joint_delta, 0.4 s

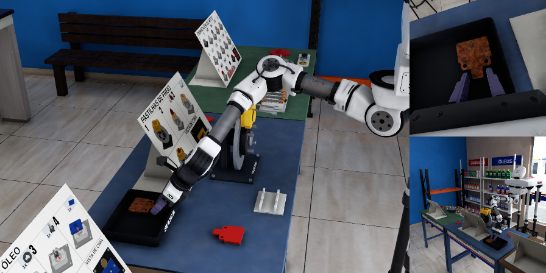R joints 18 102 -121 93 -124 50 92, 872 203 20, 61 4 -79, 6 -100 -1, 36. Torso joints 663. Base. Camera 312 1383 943, 28 -84 -47, -95 -31 -2

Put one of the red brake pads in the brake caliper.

R504508507504513503493503 B500500500
